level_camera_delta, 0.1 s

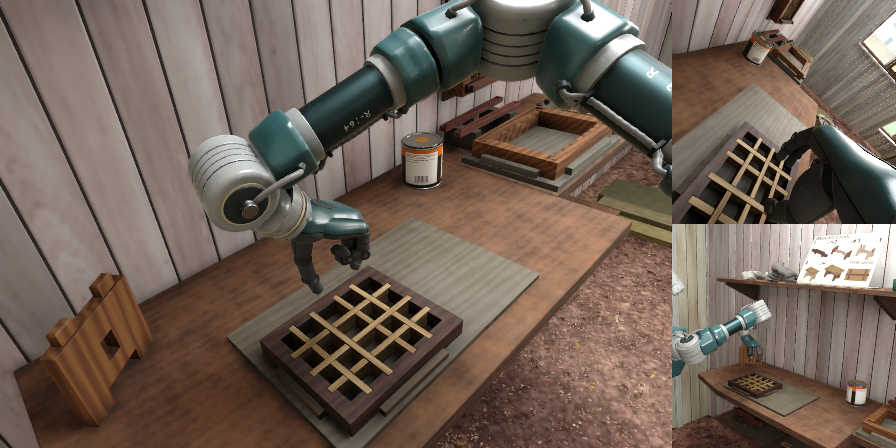R -37 379 463, 7 100 3, 72 -7 69, 47, tips 15 15 125, 24 78 126, 7 77 126, -10 40 66, -21 39 60. Base. Camera 544, -5 55 83, 100 9 0

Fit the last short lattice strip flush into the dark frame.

done
